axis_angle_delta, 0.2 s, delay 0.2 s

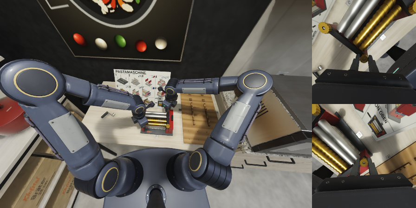R 430 -115 974, 0 0 -100, 73 -68 0, 23. L 330 69 974, 1 0 -100, -88 -48 0, 25. Base. Head -3 55. Camera 45 -5 1596, 57 -3 -82, -6 -100 0

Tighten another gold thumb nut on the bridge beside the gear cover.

right position: 0.1 0.0 -0.1; rotation: 0.00 0.00 -1.00 52.1; gripper: 1.8
left position: -0.1 0.2 -0.1; rotation: 0.00 0.00 -1.00 53.1; gripper: 1.8
base: 0.0 0.0 0.0
head: 0.1 0.0
